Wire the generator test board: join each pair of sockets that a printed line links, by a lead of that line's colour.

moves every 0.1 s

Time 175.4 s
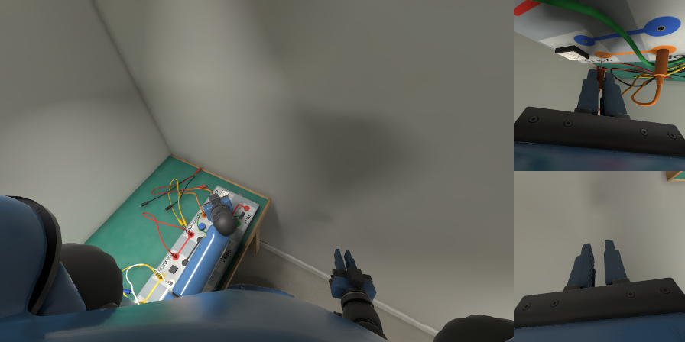C555 R564663293513549586401500515018e545614166 L456690354466561571410500457010e442652240

L499506500
L500505500
L500504500
L500504500
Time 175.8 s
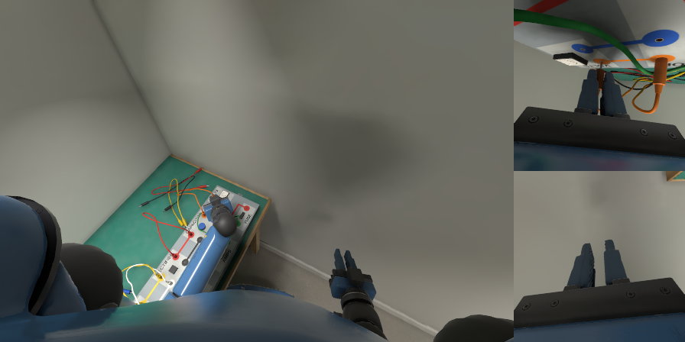C555 R564663293513549586401500515018e545615166 L456693354466561572410500457010e442652240

hold
hold
hold
L500506500
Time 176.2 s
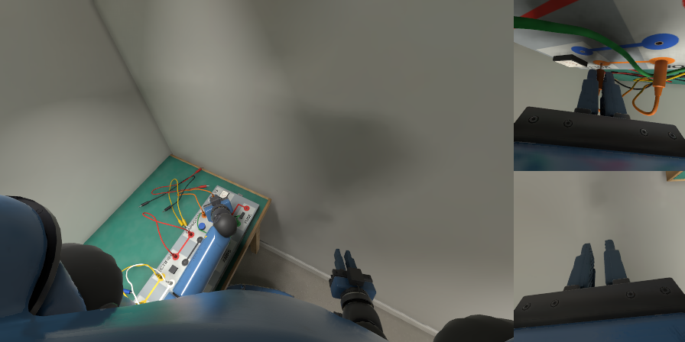C555 R564663293513549586401500515018e545615166 L456693354466561572410500457010e442652240

L500511500499500500500
L499511500498500499500
L499511501497500498500
L499508500498500499500
